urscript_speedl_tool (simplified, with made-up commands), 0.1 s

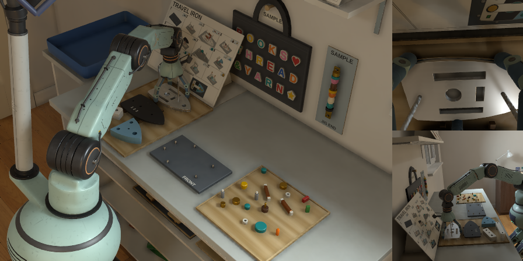R -90 1238 1808, 1 100 1, 16 0 -99, 122, tips 0 -67 149, 56 29 150, -67 38 147. Base. Camera 1261, 0 62 78, 100 0 0

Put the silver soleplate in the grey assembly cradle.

speedl(in_tool([0.004, 0.106, -0.072, 0.00, 0.00, 0.00]), a=5)
rq_move(64)
set_thumb([0.000, 0.000, 0.000])
set_index([-0.005, 0.015, 0.000])
set_middle([0.000, 0.000, 0.000])
set_base([0.000, 0.000, 0.00])
